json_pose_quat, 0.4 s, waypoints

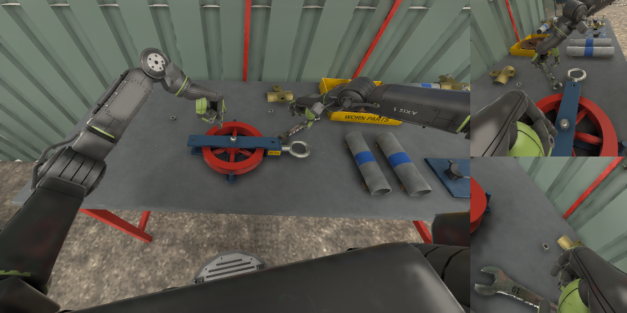R 540 -328 41, 11 5 -99, 94 32 12, 23, tips 16 21 107, 17 74 108, 6 43 74, -10 41 66, -22 39 60. L 492 -35 112, -44 -19 -88, -38 92 -1, 0, tips 21 -44 80, 17 -47 124, 6 -44 75, -10 -40 66, -22 -39 60. Base. Head -10 53. Camera 96 -15 479, 59 -11 -80, -18 -98 0
{"right": {"position": [0.540, -0.328, 0.041], "rotation": [0.029, 0.581, 0.812, 0.054], "gripper": 0.023, "thumb": [0.016, 0.021, 0.107], "index": [0.017, 0.074, 0.108], "middle": [0.006, 0.043, 0.074], "ring": [-0.010, 0.041, 0.066], "little": [-0.022, 0.039, 0.060]}, "left": {"position": [0.492, -0.035, 0.112], "rotation": [0.240, 0.188, -0.951, 0.054], "gripper": 0.000, "thumb": [0.021, -0.044, 0.080], "index": [0.017, -0.047, 0.124], "middle": [0.006, -0.044, 0.075], "ring": [-0.010, -0.040, 0.066], "little": [-0.022, -0.039, 0.060]}, "base": [0.000, 0.000, 0.000], "head": [-0.178, 0.927]}

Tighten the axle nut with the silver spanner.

{"right": {"position": [0.542, -0.337, 0.013], "rotation": [0.026, 0.577, 0.814, 0.057], "gripper": 0.020, "thumb": [0.017, 0.023, 0.107], "index": [0.017, 0.070, 0.108], "middle": [0.007, 0.043, 0.074], "ring": [-0.010, 0.040, 0.066], "little": [-0.021, 0.039, 0.060]}, "left": {"thumb": [0.021, -0.044, 0.081], "index": [0.017, -0.048, 0.125]}, "head": [-0.180, 0.927]}
